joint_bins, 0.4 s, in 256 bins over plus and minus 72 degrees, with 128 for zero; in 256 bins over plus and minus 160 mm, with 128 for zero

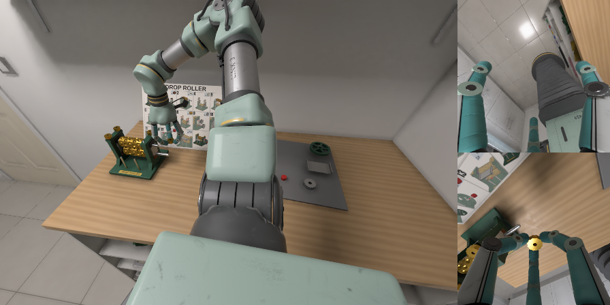R joints -9 122 -19 101 -79 69 46, 346 -562 170, 0 0 -100, -42 91 0, 21, tips 0 -17 145, 18 9 146, -15 9 146. L joints 129 10 -94 75 -99 129 -68, 453 11 432, 0 0 -100, 0 -100 0, 142, tips 0 82 147, 71 -41 147, -71 -41 147. Torso joints 399. Base. Head -80 42. Camera 40 -86 581, 13 -73 -67, -98 -18 0

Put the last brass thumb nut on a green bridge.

99 134 157 103 135 139 74 11 128 128 128 128 128 128 128 128 128 128 128 128 128 128 128 128 255 128 128 128 128 128 128 128 128 128 128 128 128 128 128 128
